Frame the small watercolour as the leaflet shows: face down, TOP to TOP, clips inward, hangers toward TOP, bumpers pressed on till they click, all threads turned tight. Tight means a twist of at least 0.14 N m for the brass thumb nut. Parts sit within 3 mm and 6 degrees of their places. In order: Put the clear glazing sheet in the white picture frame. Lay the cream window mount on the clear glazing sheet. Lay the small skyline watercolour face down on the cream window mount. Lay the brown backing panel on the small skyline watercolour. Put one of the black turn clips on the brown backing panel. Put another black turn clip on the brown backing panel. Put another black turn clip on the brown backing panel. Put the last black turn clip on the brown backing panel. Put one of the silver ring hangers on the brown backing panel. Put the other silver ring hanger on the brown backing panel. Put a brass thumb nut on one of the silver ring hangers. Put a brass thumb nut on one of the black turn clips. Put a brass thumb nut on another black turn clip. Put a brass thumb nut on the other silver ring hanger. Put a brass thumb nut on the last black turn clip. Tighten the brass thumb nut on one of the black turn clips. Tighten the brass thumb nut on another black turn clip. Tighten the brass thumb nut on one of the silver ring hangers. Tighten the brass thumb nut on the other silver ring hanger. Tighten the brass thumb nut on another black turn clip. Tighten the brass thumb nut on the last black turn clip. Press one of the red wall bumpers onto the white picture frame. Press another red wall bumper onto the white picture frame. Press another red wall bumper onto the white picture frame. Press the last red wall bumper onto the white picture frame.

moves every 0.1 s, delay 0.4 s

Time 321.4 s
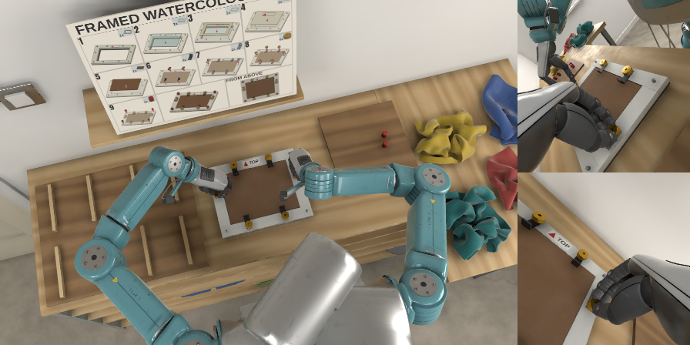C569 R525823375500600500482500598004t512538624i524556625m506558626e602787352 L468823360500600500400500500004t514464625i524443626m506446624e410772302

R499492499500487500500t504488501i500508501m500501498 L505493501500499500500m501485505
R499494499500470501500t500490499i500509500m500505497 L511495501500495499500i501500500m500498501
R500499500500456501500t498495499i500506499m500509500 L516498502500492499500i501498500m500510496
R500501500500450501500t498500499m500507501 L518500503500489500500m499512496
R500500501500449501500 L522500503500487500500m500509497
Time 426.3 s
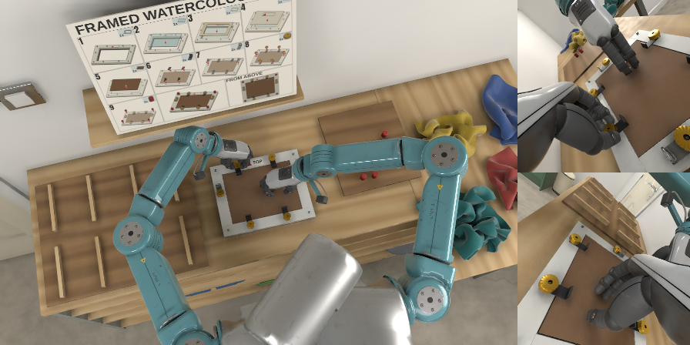C569 R512826363500600500400500504026t515526624i524567626m506567625e602750354 L482825382499600500402499483011t519467624i524440626m505441625e428776316

L500501501500514501500t493478491
Rt500502500 L500500500499506501500
hold
hold
Lt493477490
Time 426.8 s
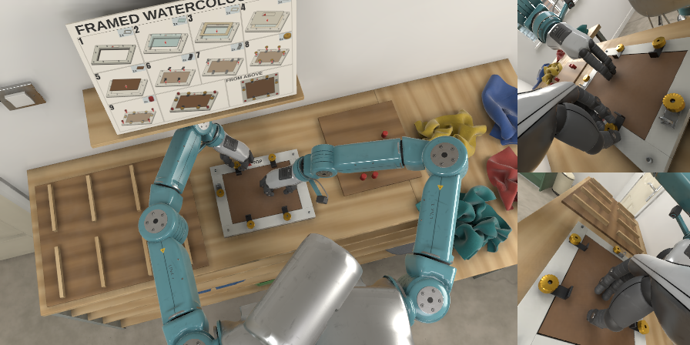C569 R512826363500600500400500505026t515526624i524567626m506567625e602750354 L482825383500600500403500523010t520467624i525441626m505442625e443775323

Rt500503500
hold
Ri501502500
L500501500500498500500
L499501500500489500500
Ri500501500 L499500500500480501500t496483494i498509497m500506497e469503488
L499500500500484500500t499494498i499503499m500502499
Lt502501500i500499500m500501500
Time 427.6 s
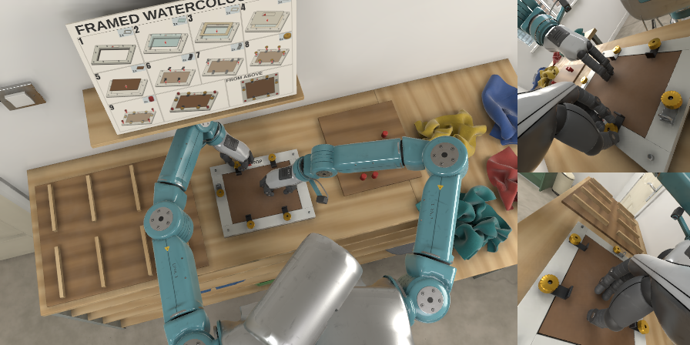C569 R512826363500600500400500505025t515527625i524567626m506567625e602750354 L482825383499600500403499525010t517467624i525441626m505442625e446774324

L500501501t502502500i500498500m500500499
Ri500499500 Lt502502500i500498500m500499500
Lt501502500i500498500m500498500
Lt500505500i500493500m500494500
Lt499504500i499495500m501493500
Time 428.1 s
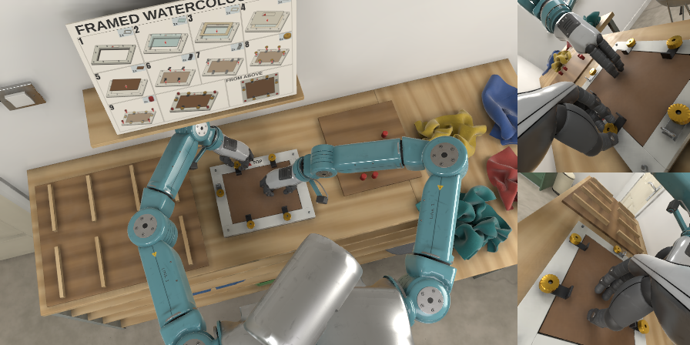C569 R512826363500600500400500505025t515527625i524568625m506567625e602750354 L482825382499600500400499504013t516468624i525440626m505440625e437775321

Rt500502500 Lt499502500m501495500
Lt499500500m501498500
Lt499500500
Ri500499500
L499500501
